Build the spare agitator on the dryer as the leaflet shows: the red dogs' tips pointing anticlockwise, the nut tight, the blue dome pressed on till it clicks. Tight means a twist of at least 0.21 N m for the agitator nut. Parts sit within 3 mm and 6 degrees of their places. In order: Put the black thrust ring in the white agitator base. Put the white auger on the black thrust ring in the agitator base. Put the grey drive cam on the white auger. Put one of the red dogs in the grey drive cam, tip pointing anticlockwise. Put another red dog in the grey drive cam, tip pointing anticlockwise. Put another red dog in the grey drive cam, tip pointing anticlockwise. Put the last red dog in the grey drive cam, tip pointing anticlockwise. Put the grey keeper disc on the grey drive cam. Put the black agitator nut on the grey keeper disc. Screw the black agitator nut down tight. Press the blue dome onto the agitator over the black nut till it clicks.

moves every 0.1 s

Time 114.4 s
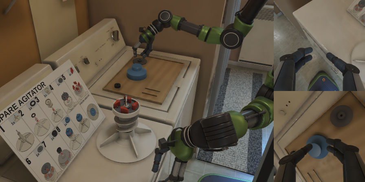C534 R505666585469595508583523551036t500473645i512526646m488526647e613622549 L516660376454587481462500592036t500527646i512474647m488474647e612628426

R503516567490529484500
R503515561490527482500
R502514552492524482500
R502514542494519485500
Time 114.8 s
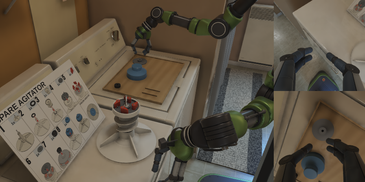C534 R506672607491600502598509519036t500473645i512526646m488526647e601614561 L516660376454587481462500592036t500527646i512474647m488474647e612628426

R501514526497512490500
R502514513499506495500
R502509503
R502504500
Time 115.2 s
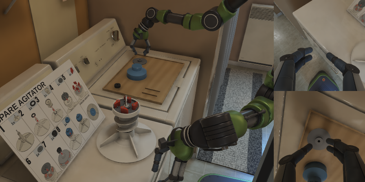C534 R507677614500600499600500508036t500473645i512526646m488526647e595608566 L516660376454587481462500592036t500527646i512474647m488474647e613628426

hold
hold
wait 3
R500499499
hold
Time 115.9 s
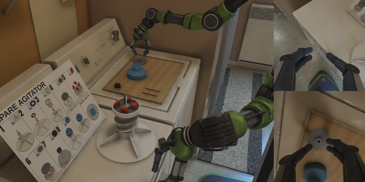C534 R507677614500600500600500508036t500473645i512526646m488526647e595608566 L516660376454587481462500592036t500527646i512474647m488474647e613628426

hold
R501499499
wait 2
R500506498
R499512497
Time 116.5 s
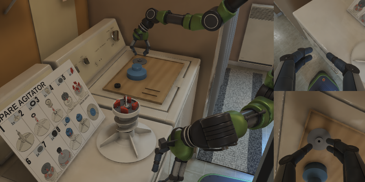C534 R506678613500600500600500508036t500473645i512526646m488526647e595608566 L516660376454587481462500592036t500527646i512474647m488474647e613628426

R499518497
R500520498
R500518499
R501513499500500500500
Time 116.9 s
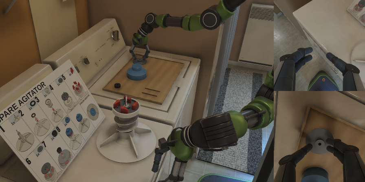C534 R506685613500600500600500508036t500473645i512526646m488526647e593606567 L516660376454587481462500592036t500527646i512474647m488474647e613628426

R501507499
hold
hold
hold
